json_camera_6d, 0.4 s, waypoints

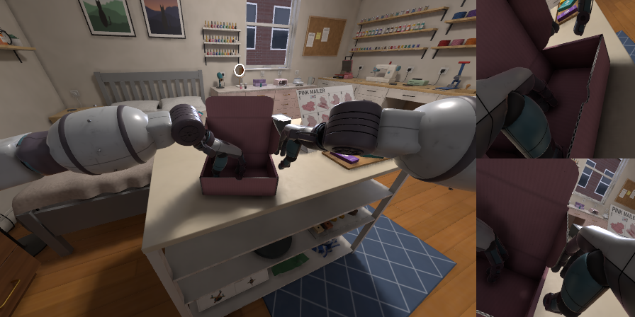R 145 -3 534, -22 64 74, 2 -75 66, 40, tips 22 28 153, 29 89 155, 6 88 155. L -31 68 576, 0 84 54, -74 36 -56, 82, tips 21 -7 153, 30 -109 155, 6 -109 155. Base. Head 1 32. Camera 1184, 0 -85 -53
{"right": {"position": [0.145, -0.003, 0.534], "rotation": [-0.975, -0.163, -0.149, 0.025, -0.752, 0.658], "gripper": 0.040, "thumb": [0.022, 0.028, 0.153], "index": [0.029, 0.089, 0.155], "middle": [0.006, 0.088, 0.155]}, "left": {"position": [-0.031, 0.068, 0.576], "rotation": [0.669, 0.401, -0.626, -0.744, 0.359, -0.564], "gripper": 0.082, "thumb": [0.021, -0.007, 0.153], "index": [0.030, -0.109, 0.155], "middle": [0.006, -0.109, 0.155]}, "base": [0.000, 0.000, 0.000], "head": [0.020, 0.558]}

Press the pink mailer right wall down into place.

{"right": {"position": [0.106, -0.012, 0.543], "rotation": [-0.996, -0.057, -0.074, 0.018, -0.897, 0.442], "gripper": 0.039, "thumb": [0.022, 0.028, 0.153], "index": [0.030, 0.085, 0.154], "middle": [0.006, 0.088, 0.154]}, "left": {"position": [-0.033, 0.084, 0.587], "rotation": [0.668, 0.396, -0.630, -0.744, 0.368, -0.558], "gripper": 0.068, "thumb": [0.022, -0.009, 0.154], "index": [0.030, -0.109, 0.154], "middle": [0.006, -0.109, 0.155]}, "base": [0.000, 0.000, 0.000], "head": [0.021, 0.559]}
